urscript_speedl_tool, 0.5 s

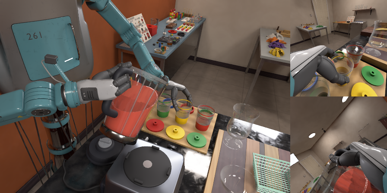R -30 252 472, 64 1 77, 76 -15 -63, 0, tips 46 53 117, 21 39 66, 5 40 64. L 209 551 752, 35 79 -51, -82 0 -57, 66, tips 15 -6 125, 21 -88 126, 4 -87 125. Base. Camera 651, 3 56 83, 100 -5 0

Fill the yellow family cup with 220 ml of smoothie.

speedl(in_tool([0.000, 0.000, 0.000, 0.00, 0.00, 0.00]), a=5) # right
rq_move(255) # right
set_thumb([0.000, 0.000, 0.000]) # right
set_index([0.000, 0.000, 0.000]) # right
set_middle([0.000, 0.000, 0.000]) # right
speedl(in_tool([0.055, 0.011, -0.066, -0.01, 0.00, 0.02]), a=5) # left
rq_move(118) # left
set_thumb([0.000, 0.000, 0.000]) # left
set_index([0.000, 0.000, 0.000]) # left
set_middle([0.000, 0.000, 0.000]) # left
set_base([0.000, 0.000, 0.000])
